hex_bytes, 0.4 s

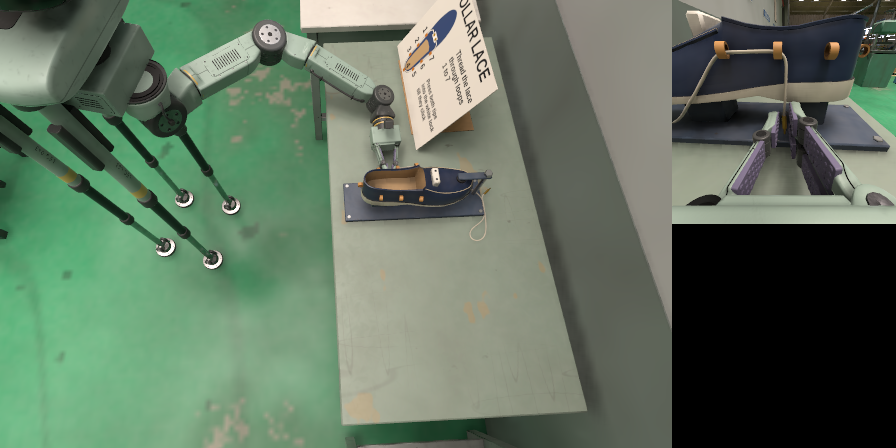R 159 982 527, 10 13 -99, -100 0 -10, 12. Base. Camera 1024, 0 93 36, 100 0 0

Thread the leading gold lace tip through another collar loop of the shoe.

7E88037C6800800800E65800800800
